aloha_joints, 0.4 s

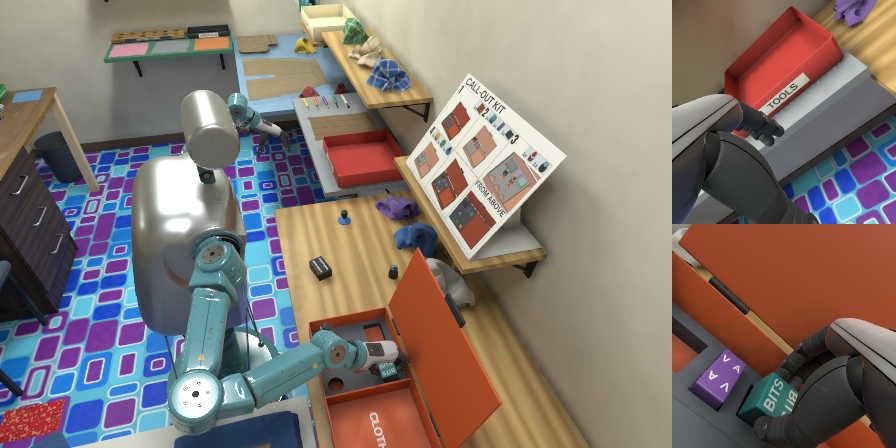R joints 117 114 -116 127 48 -37 39, 432 -482 54, 25 -3 -97, 96 -12 25, 35, tips 15 20 124, 21 70 125, 4 71 125. L joints 0 56 52 137 73 -103 18, 371 429 156, 0 0 -100, -100 0 0, 96, tips 15 12 123, 21 -106 124, 4 -106 125. Torso joints 197. Base. Camera 129 -948 1012, 25 70 -66, 94 -34 0
[0.006, 0.983, 0.909, 2.387, 1.281, -1.798, 0.320, 1.00, 0.015, 0.012, 0.123, 0.021, -0.106, 0.124, 0.004, -0.106, 0.125, 2.041, 1.993, -2.026, 2.225, 0.837, -0.644, 0.672, 0.37, 0.015, 0.020, 0.124, 0.021, 0.070, 0.125, 0.004, 0.071, 0.125, 0.197, 0.000, 0.000, 0.000]

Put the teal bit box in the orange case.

[0.006, 0.983, 0.910, 2.387, 1.281, -1.799, 0.320, 1.00, 0.015, 0.012, 0.123, 0.021, -0.106, 0.124, 0.004, -0.106, 0.125, 2.041, 1.995, -2.051, 2.220, 0.804, -0.624, 0.687, 0.21, 0.015, 0.034, 0.122, 0.020, 0.063, 0.123, 0.004, 0.068, 0.124, 0.197, 0.000, 0.000, 0.000]
